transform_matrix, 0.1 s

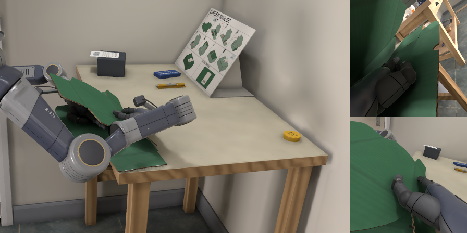R 495 -135 803, -38 33 -87, 32 92 22, 55, tips 77 79 75, 26 143 97, 4 153 102, -18 145 97, -40 125 83. L 446 25 747, 14 -33 -93, -29 89 -36, 54, tips 46 -85 63, 30 -148 90, 4 -158 96, -18 -148 93, -36 -124 85. Base. Camera -85 -1152 1389, 54 74 -40, 83 -56 9
right matrix: -0.871 0.317 -0.375 0.495 0.194 0.923 0.331 -0.135 0.452 0.216 -0.866 0.803; gripper: 0.055; thumb: 0.077 0.079 0.075; index: 0.026 0.143 0.097; middle: 0.004 0.153 0.102; ring: -0.018 0.145 0.097; little: -0.040 0.125 0.083
left matrix: -0.947 -0.289 0.138 0.446 -0.319 0.889 -0.328 0.025 -0.027 -0.355 -0.934 0.747; gripper: 0.054; thumb: 0.046 -0.085 0.063; index: 0.030 -0.148 0.090; middle: 0.004 -0.158 0.096; ring: -0.018 -0.148 0.093; little: -0.036 -0.124 0.085
base: 0.000 0.000 0.000

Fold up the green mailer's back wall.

right matrix: -0.879 0.308 -0.363 0.496 0.191 0.926 0.325 -0.135 0.437 0.216 -0.873 0.800; gripper: 0.059; thumb: 0.082 0.073 0.078; ring: -0.018 0.145 0.098; little: -0.040 0.124 0.083
left matrix: -0.943 -0.321 0.085 0.447 -0.332 0.907 -0.261 0.029 0.007 -0.274 -0.962 0.731; gripper: 0.038; thumb: 0.046 -0.084 0.063; index: 0.036 -0.145 0.094; middle: 0.000 -0.147 0.108; ring: -0.018 -0.139 0.105; little: -0.043 -0.118 0.089
